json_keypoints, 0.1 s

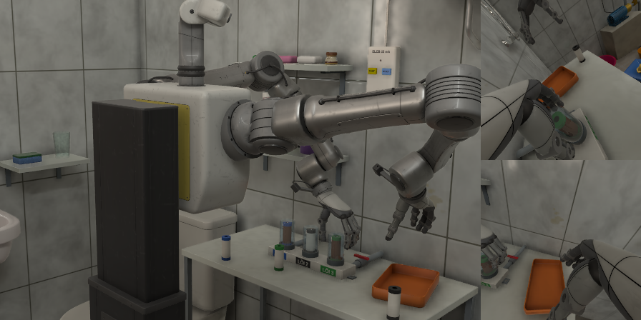R 483 -339 994, 8 38 -92, 99 -11 4, 104, tips 9 -10 133, 25 112 135, 7 113 135, -11 113 131. L 552 -78 881, -1 0 -100, -8 100 0, 73, tips 11 -7 134, 25 -95 135, 6 -96 135, -11 -97 131. Base. Camera -858 -1099 1458, 69 70 -19, 71 -70 1
{"right": {"points": [473.9, -384.6, 1104.8, 421.6, -332.4, 991.9, 544.5, -346.2, 996.3], "thumb": [8.8, -10.0, 133.1], "index": [24.9, 112.3, 134.9], "middle": [6.5, 112.7, 135.3], "ring": [-11.4, 113.1, 131.3]}, "left": {"points": [553.1, -77.9, 1001.4, 548.9, -31.9, 881.3, 556.0, -124.5, 881.5], "thumb": [11.4, -6.7, 133.8], "index": [24.7, -95.4, 135.5], "middle": [6.4, -96.0, 135.3], "ring": [-11.3, -96.5, 131.3]}, "base": [0.0, 0.0, 0.000]}

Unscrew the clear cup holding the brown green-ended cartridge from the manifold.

{"right": {"points": [474.0, -385.0, 1104.6, 421.7, -332.7, 991.7, 544.5, -346.5, 996.1], "thumb": [8.8, -9.9, 133.1]}, "left": {"points": [553.6, -79.8, 1001.5, 549.6, -34.7, 881.4, 556.9, -125.6, 881.6], "thumb": [11.4, -8.7, 133.8], "index": [24.7, -95.2, 135.5], "middle": [6.4, -94.0, 135.3], "ring": [-11.3, -94.5, 131.3]}, "base": [0.0, -0.1, 0.000]}
